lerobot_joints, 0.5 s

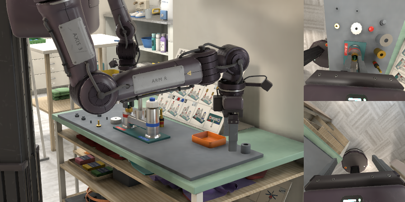R joints 12 -5 -26 87 7 -100 19, 477 -37 178, 0 0 -100, 0 -100 0, 110. L joints 5 100 -78 97 -17 3 41, 159 564 109, 0 0 -100, 77 63 0, 18. Torso joints 931. Base. Camera 335 -1282 608, -5 97 -25, 100 4 -2
{"right_j1.pos": 12.3, "right_j2.pos": -4.7, "right_j3.pos": -26.2, "right_j4.pos": 87.0, "right_j5.pos": 7.3, "right_j6.pos": -100.1, "right_j7.pos": 19.4, "right_grip.pos": 100, "left_j1.pos": 5.0, "left_j2.pos": 100.0, "left_j3.pos": -77.6, "left_j4.pos": 97.2, "left_j5.pos": -17.1, "left_j6.pos": 2.9, "left_j7.pos": 40.5, "left_grip.pos": 16, "t1.pos": 931.1, "forward.pos": 0.0, "left.pos": 0.0, "turn_left.pos": 0.0}

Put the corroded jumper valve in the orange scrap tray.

{"right_j1.pos": 12.3, "right_j2.pos": -4.7, "right_j3.pos": -26.3, "right_j4.pos": 87.0, "right_j5.pos": 7.4, "right_j6.pos": -100.1, "right_j7.pos": 19.4, "right_grip.pos": 100, "left_j1.pos": 5.0, "left_j2.pos": 100.0, "left_j3.pos": -77.5, "left_j4.pos": 97.2, "left_j5.pos": -17.2, "left_j6.pos": 3.0, "left_j7.pos": 40.5, "left_grip.pos": 0, "t1.pos": 931.1, "forward.pos": 0.1, "left.pos": -0.1, "turn_left.pos": 0.0}
